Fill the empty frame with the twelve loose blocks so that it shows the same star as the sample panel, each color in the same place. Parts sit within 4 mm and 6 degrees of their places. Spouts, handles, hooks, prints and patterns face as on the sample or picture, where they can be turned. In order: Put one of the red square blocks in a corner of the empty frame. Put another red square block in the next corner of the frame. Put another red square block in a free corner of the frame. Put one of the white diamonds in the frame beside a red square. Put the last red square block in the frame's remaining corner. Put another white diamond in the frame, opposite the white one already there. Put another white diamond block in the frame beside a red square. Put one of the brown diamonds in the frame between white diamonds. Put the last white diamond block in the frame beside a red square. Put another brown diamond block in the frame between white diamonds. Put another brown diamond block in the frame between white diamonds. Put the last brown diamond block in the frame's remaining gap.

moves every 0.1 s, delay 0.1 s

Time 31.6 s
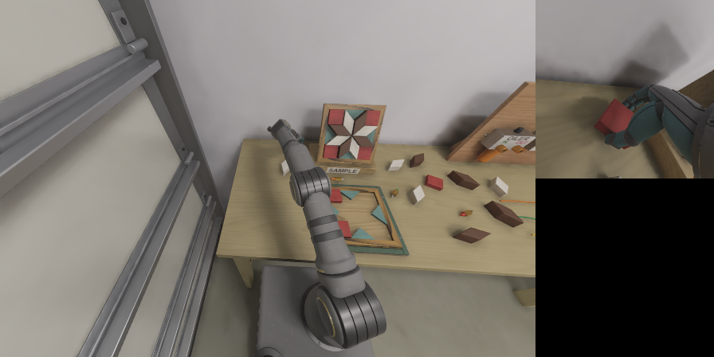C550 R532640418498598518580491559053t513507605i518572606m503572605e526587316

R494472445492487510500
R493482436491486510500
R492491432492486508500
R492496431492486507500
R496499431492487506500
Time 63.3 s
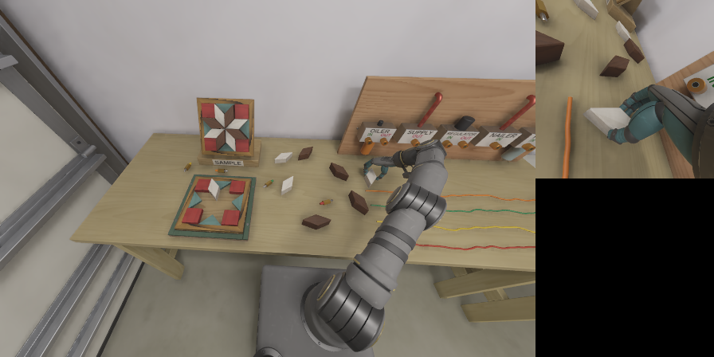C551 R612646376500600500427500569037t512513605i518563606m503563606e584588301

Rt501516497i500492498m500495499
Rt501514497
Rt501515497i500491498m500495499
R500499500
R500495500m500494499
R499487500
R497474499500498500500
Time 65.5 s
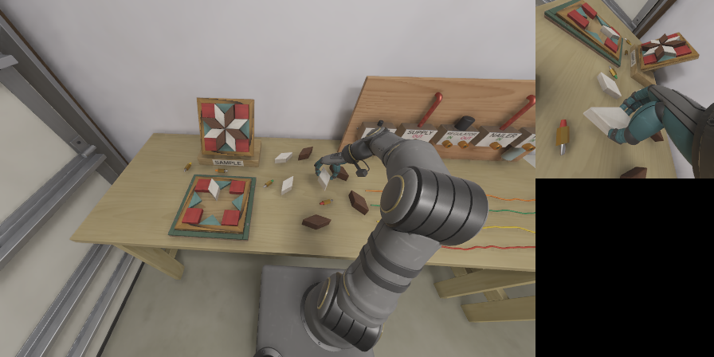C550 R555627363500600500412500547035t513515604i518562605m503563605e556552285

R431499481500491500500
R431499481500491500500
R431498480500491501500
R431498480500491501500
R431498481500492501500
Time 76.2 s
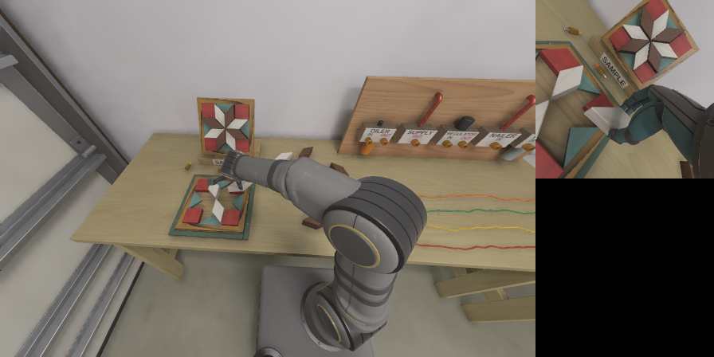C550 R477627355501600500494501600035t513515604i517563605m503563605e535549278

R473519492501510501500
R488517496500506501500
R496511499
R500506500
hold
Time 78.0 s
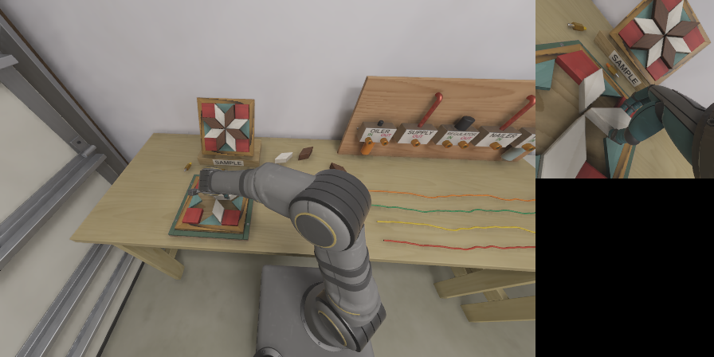C550 R467637353502600500505500600035t512514604i517562605m503562605e525554285

R504506502
hold
hold
hold
hold
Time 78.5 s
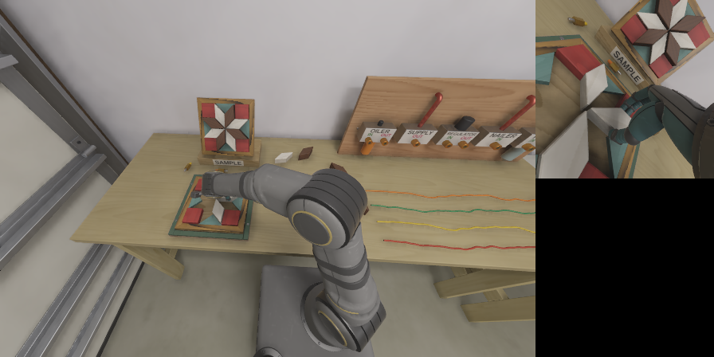C550 R468640353502600500505500600035t512514604i517562605m503562605e524555286

hold
hold
R502499500
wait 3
R501500500t500511498i500494499m501496499
R501501500t500504500i500498500m500499500
Rt500499500i500501500m500501500
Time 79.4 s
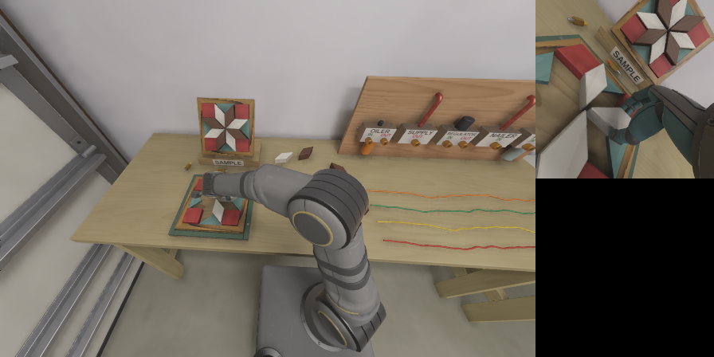C550 R468640353502600500505500600036t512514604i517562605m504563605e525555286

Rt500499500i500501500
Rt500498500i500502500m500502500
R501498501t500501500i499500500m500500499
R501493501t500497500i500503500m500503500
R503486502500499500500t500495500i500506500m500506500
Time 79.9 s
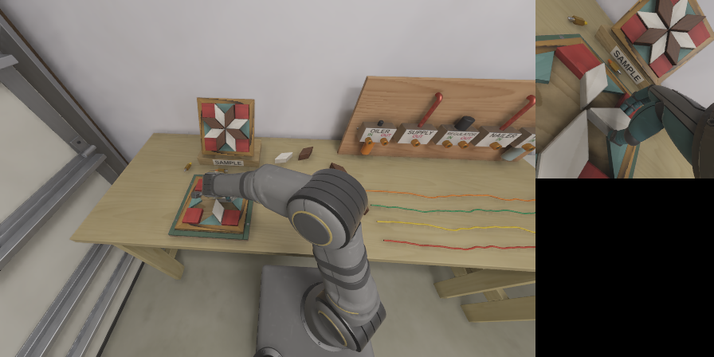C550 R468640353502600500505500600040t512512604i517565605m503564605e525555286

R513480509500498500500
R525477519500496500500m500504500
R540479531500495500500
R550483539500494501500
R556489544500494501500i500501500
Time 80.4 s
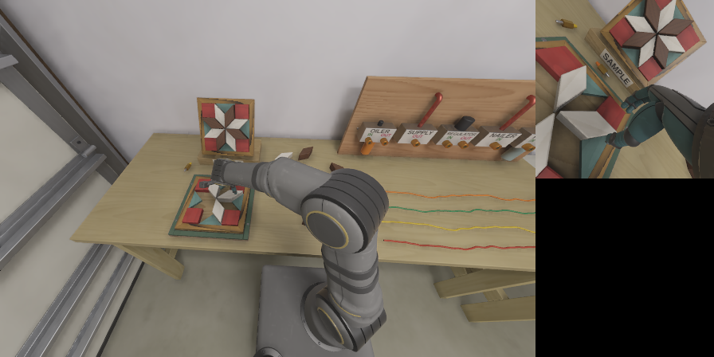C550 R476632359502600500501500600050t512508604i517570605m503571605e529553284

R559493547500493501500
R560495548500493500500
R561496548500493500500
R561496547500493500500
R560496547500493500500
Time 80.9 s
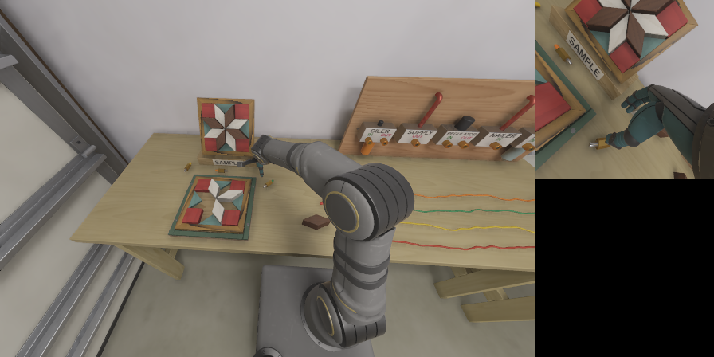C550 R500630378501600500491500600051t512507604i517571605m503571605e537552287

R560497547500493500500
R560497547500493500500
R560497547501493500500
R560496547501493501500
R560497547501493501500e536531533
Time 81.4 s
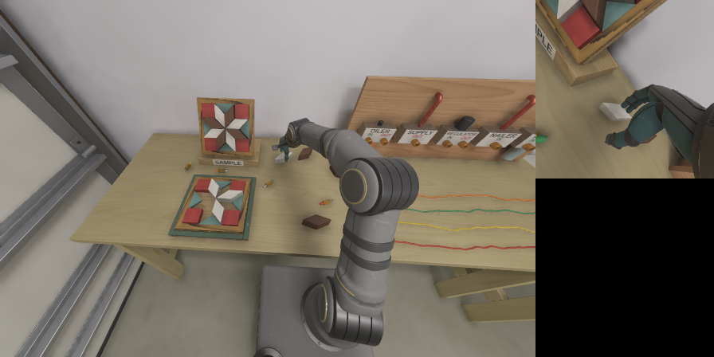C550 R524628397501600500482500598051t512507604i517571605m503571605e548558298

R559499547500493501500e535538535
R556503544500493500500e530543535
R551508540500494500500e522547533
R539514529501496500500
R526517519501497500500
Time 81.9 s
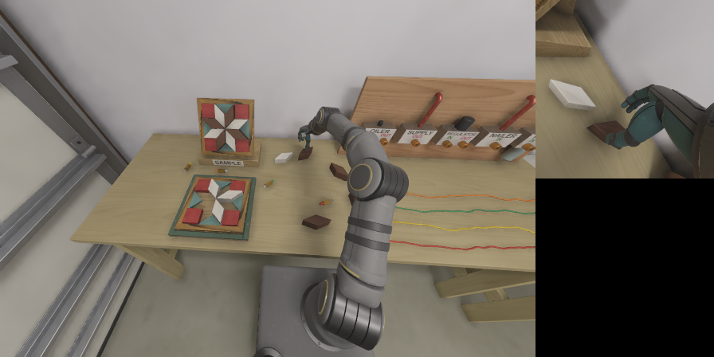C551 R542630409500600499470501596051t512507604i517571605m503571605e558574306

R513515510
R505510504
R501506501
hold
hold
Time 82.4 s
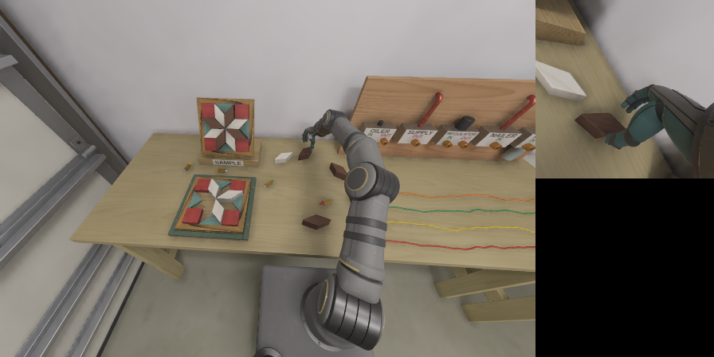C550 R551635419500600500470500595051t512507604i517571605m503571605e563581317

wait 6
R500503500
R500506500
R500512500
R500516499500501500500
R500518499
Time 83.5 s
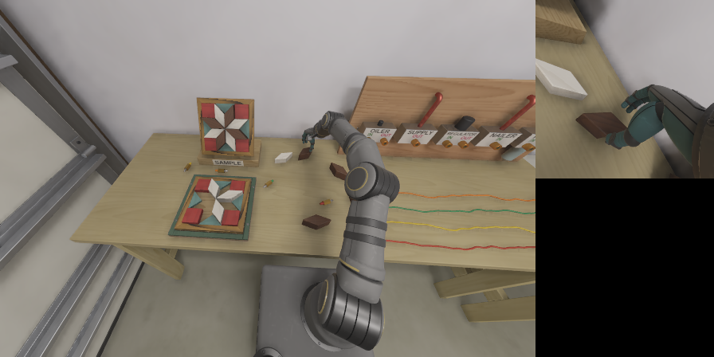C550 R551636419500600500470500596051t512507604i517571605m503571605e563581317

R500516499t501503500i500497500m500497500
R500513500t501509500i500492500m500492500
R501508500t500512500i500488500m500488500
Rt500512500i500489500m500489500
Rt500502500i500499500m500501500
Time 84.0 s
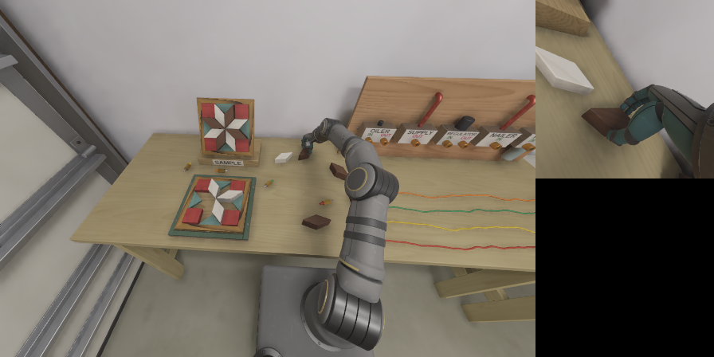C550 R551643419500600500471500596038t513514605i517564605m503564605e563582317

Rt501508499i500498499m500500499
Rt501513497i500494498m500498498
R500495500
R499487500t501514497i500490498m500494499
R497473498500499500500
R492462495500497500500
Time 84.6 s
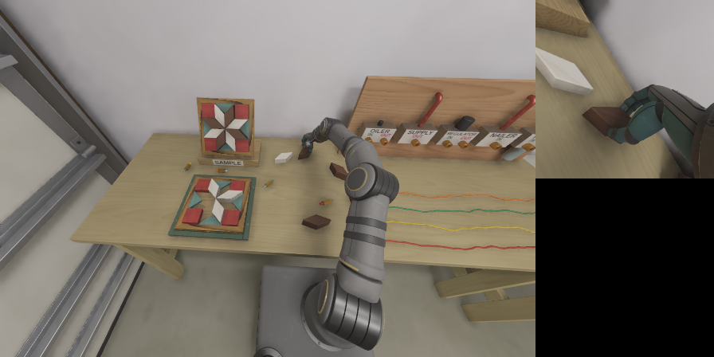C550 R551641419500600500471500596035t513516604i518563605m503564605e563582317

R479456486500495500500t500513498
R465459477500493500500
R451469468500492500500
R444479463500492500500
R440489460499492501500
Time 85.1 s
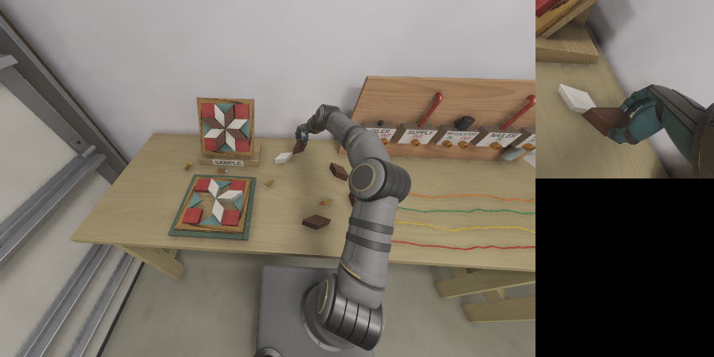C550 R539626411500600500464500593035t513515604i518563605m503563605e561572311

R439493459499492501500
R439496460499492501500
R438496460500492500500
R438497460500492500500
R439496460500492500500
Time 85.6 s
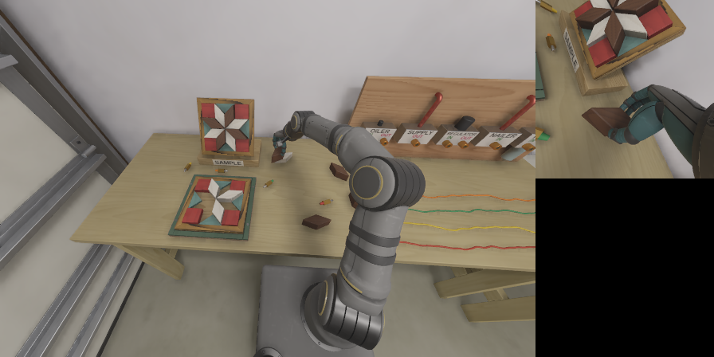C550 R514623395500600500454500589035t513515604i518563605m503563605e554561301

R439496460500492500500
R439496460499492500500
R439496460499492500500
R439496460499492500500
R439497460500492501500
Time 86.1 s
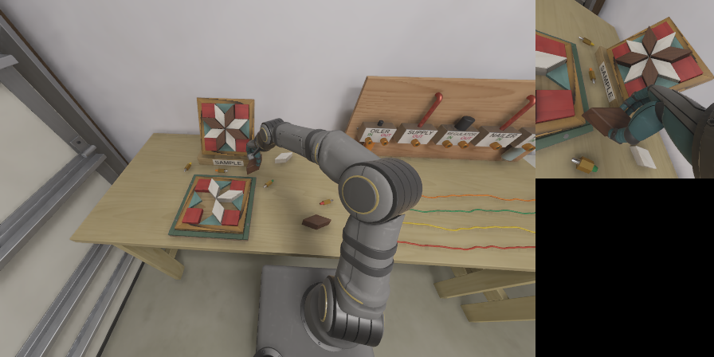C550 R488622379500600500444500583035t513515604i518563605m503563605e546555294

R440499460500492501500
R443504463500493501500
R450509467500494500500
R463515476500495500500
R477518485500496500500
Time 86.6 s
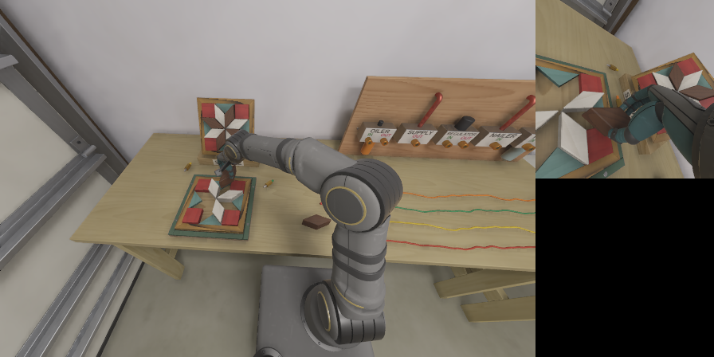C550 R465624363500600500436500577035t513515604i518563605m503563605e538554291

R490516493
R497511498
R500506499
hold
hold
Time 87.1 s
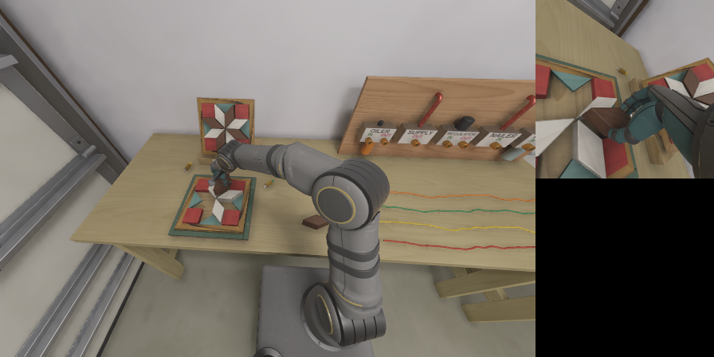C550 R461629360500600500434500575035t513515604i518563605m503563605e535555293

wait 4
R502499501
hold
hold
hold
R501501501
R502503501t501515497i499492499m501495499
R502505501
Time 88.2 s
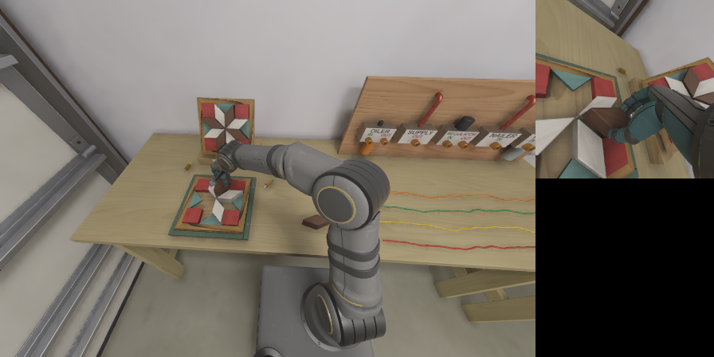C550 R461629361500600500434500575035t513515604i518563605m503563605e535555293

R502507500500499500500
R501510500
R501513500
R501514500
R501513500
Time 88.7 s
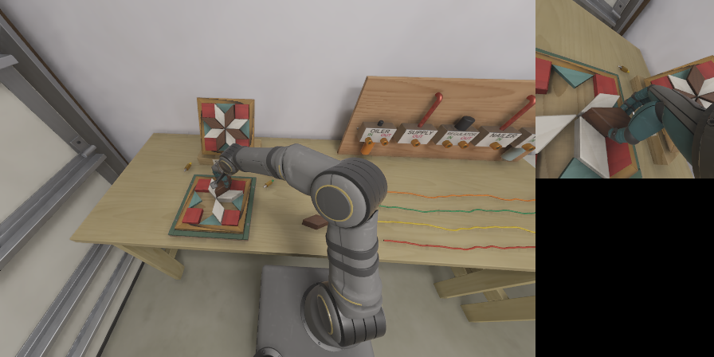C550 R461633361500600500433500574035t513515604i517563605m504563605e534556294

R500511500
R501509500
hold
R501502500
hold
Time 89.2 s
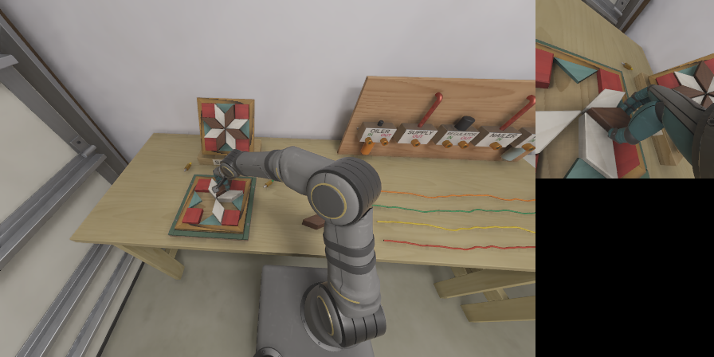C550 R461637361500600500433500574035t513515604i517563605m504563605e533557295

hold
R501500500t501507499i500495499m500497499
R501501500t499500500i500499500m500499500
Rt500499500i500501500m500501500
Rt500499500i500502500m500502500
Rt500499500i500503500m500503500
R501498500t500498500i500503500m500503500
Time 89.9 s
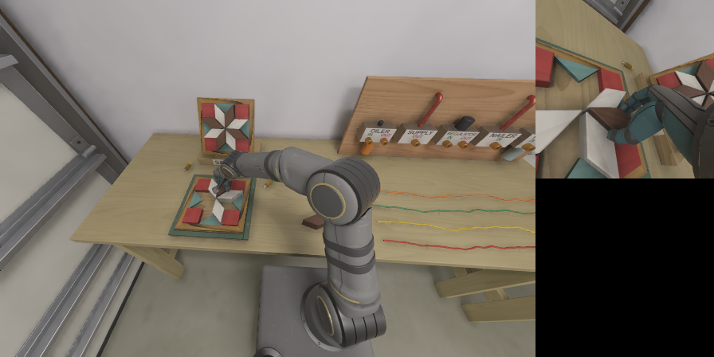C550 R461638361500600500433500574039t513513605i517564605m504564605e533557295

R501494500t500495500i500505500m500505500
R503488501500501500500t500498500i500502500m500502500
R510482506500504500500t500496500i500503500m500503500
R520478512500507500500m500502500
R535480521500510500500e516495495
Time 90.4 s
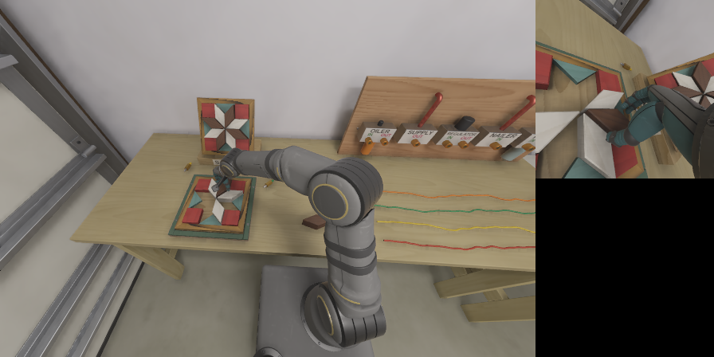C550 R462635361500600500434500575047t513510605i517569605m504569605e534556294

R546485527500511500500e519496497
R555491533500513500500
R558496535500513500500
R559499537500514500500
R557500539500514500500
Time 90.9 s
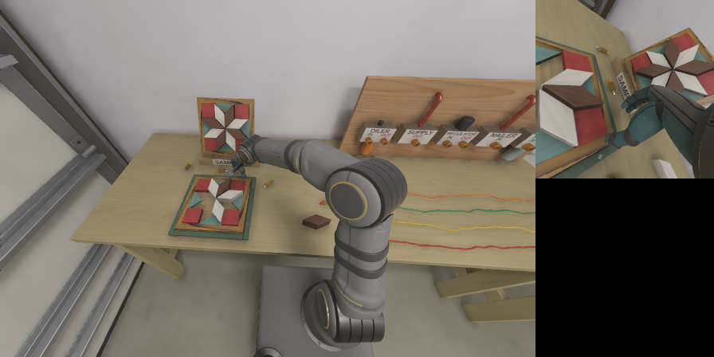C550 R479629372500600500447500585051t513507605i517570605m504571605e540555293

R556500541500514500500i501501500
R554499543500514500500
R552499546500513500500
R550500548500513500500
R548501549500513500500
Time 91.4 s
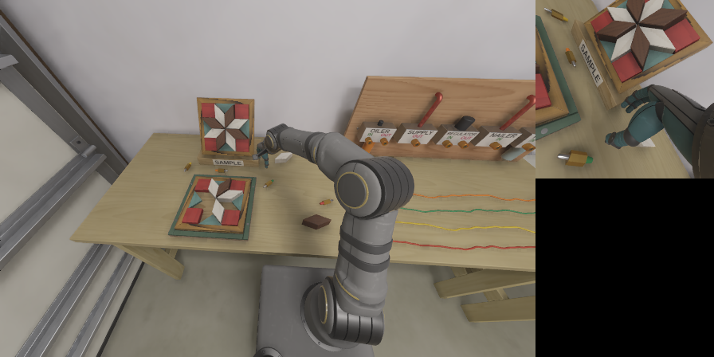C550 R501629388500600500464500593051t513507605i518571605m504571605e545557298

R547503549500514500500
R543507546501513500500
R537511540501512500500
R527516529501509500500
R517518518501507500500
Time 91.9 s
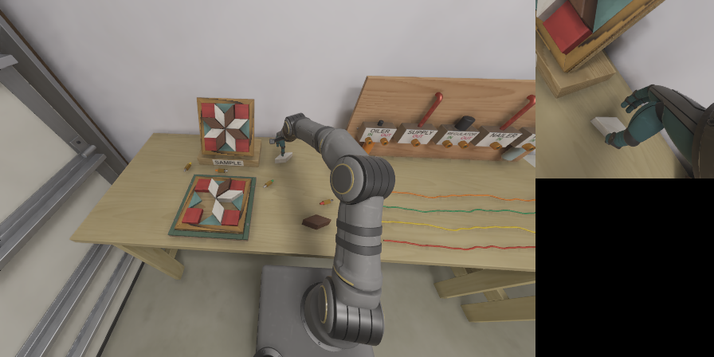C550 R520631408500600499482500598051t513507605i518571605m504571605e548567309

R508515509
R503510504
R501505501
hold
hold
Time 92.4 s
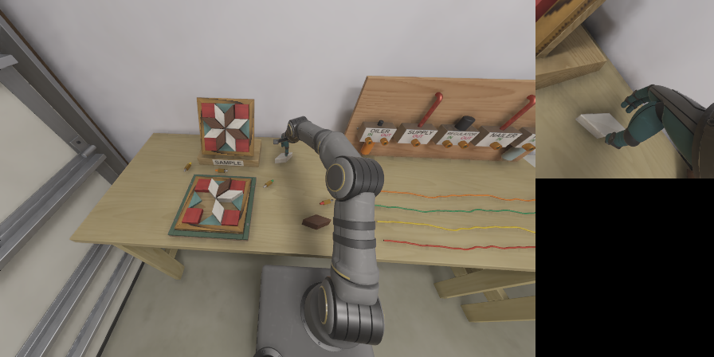C550 R524637413500600500488500599051t513507605i518571605m504571605e548571313

hold
hold
R500503500
R500506499499501500500
R500512499
R500516498500502500500
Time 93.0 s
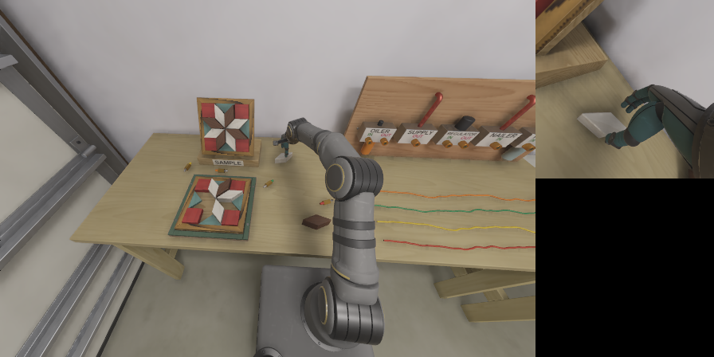C550 R524638412500600500488500599051t513507605i518571605m504571605e548571313

R500518499
R500517499t500503500i500497500m500497500
R501513500t500508500i500491500m500492500
R501508500t500512500i500488500m500488500
Rt500511500i500489500m500489500
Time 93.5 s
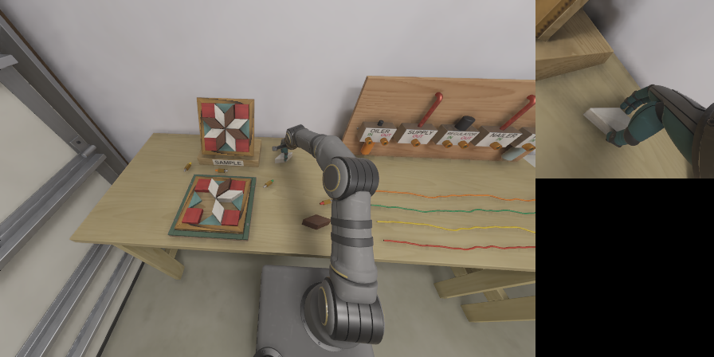C550 R524645412500600500489500599041t513512605i518566605m504566605e547572314

Rt500501500i500499500m500500499
Rt500507499i499497499m500500499
Rt501513497i499494498m500498498
R500495500
R500486500t501514497i500491498m500494499
R498472498
